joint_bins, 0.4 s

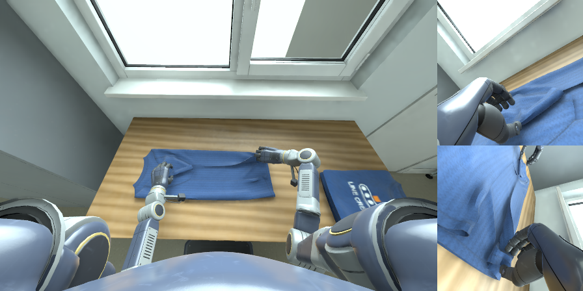R joints 62 11 -44 84 55 -76 -120, 479 -234 844, 53 -1 -85, 8 100 4, 25, tips 15 27 125, 21 67 126, 4 67 125, -12 65 122, -28 67 109. L joints 2 -32 4 102 29 -1 -21, 396 237 845, 53 -1 -85, -84 -16 -52, 32, tips 15 -23 124, 21 -70 126, 4 -70 125, -12 -71 122, -28 -73 109. Torso joints 669. Base. Head 0 56. Camera 102 0 1518, 56 0 -83, 0 -100 0

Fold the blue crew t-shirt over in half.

113 159 116 113 137 127 165 84 128 127 127 128 129 128 128 128 128 128 128 128 128 128 128 222 153 60 148 43 29 171 85 128 128 128 128 128 128 128 128 128 128 128 128 128 128 128 128 128 128 128 128 128
